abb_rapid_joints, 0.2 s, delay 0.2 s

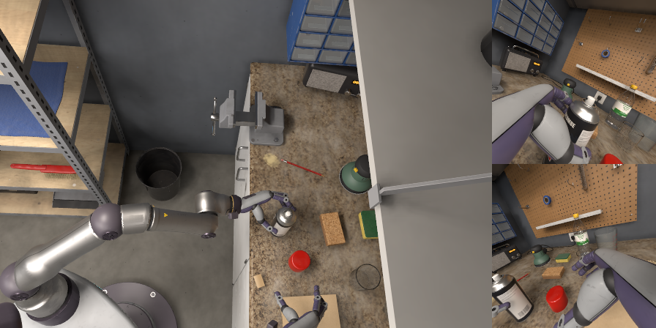R joints 27 4 103 58 18 -25, 512 -433 1061, 58 53 -62, 71 -70 6, 99, tips 16 -6 137, 28 110 138, 6 110 138, -17 110 134. L joints -35 60 72 -16 -16 63, 670 -258 1032, 12 -90 -42, -98 -4 -19, 73, tips 17 -8 137, 27 -99 138, 6 -95 138, -15 -90 133. Camera 238 -304 2274, 37 19 -91, 64 -76 10
T_ROB_R: MoveAbsJ [27.2,3.8,102.7,57.9,18.3,-24.5], vmax, fine, tool0;
T_ROB_R: g_MoveTo 99.5;
T_ROB_R: Set_thumb [16.2,-6.3,137.1];
T_ROB_R: Set_index [27.9,109.5,138.4];
T_ROB_R: Set_middle [5.5,109.8,138.2];
T_ROB_R: Set_ring [-17.1,110.2,134.0];
T_ROB_L: MoveAbsJ [-35.5,60.0,71.9,-15.7,-15.9,62.7], vmax, fine, tool0;
T_ROB_L: g_MoveTo 72.7;
T_ROB_L: Set_thumb [16.9,-7.7,136.8];
T_ROB_L: Set_index [26.8,-98.7,138.2];
T_ROB_L: Set_middle [5.5,-95.2,138.0];
T_ROB_L: Set_ring [-15.3,-89.8,133.4];

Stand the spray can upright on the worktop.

T_ROB_R: Set_thumb [16.1,-6.3,137.1];
T_ROB_R: Set_index [27.9,109.4,138.5];
T_ROB_R: Set_middle [5.5,110.2,138.2];
T_ROB_R: Set_ring [-17.4,110.7,133.9];
T_ROB_L: MoveAbsJ [-35.5,60.0,72.0,-15.7,-15.9,62.6], vmax, fine, tool0;
T_ROB_L: g_MoveTo 102.5;
T_ROB_L: Set_thumb [16.9,7.3,136.8];
T_ROB_L: Set_index [27.9,-112.5,138.0];
T_ROB_L: Set_middle [5.5,-110.3,138.2];
T_ROB_L: Set_ring [-16.9,-110.5,133.5];
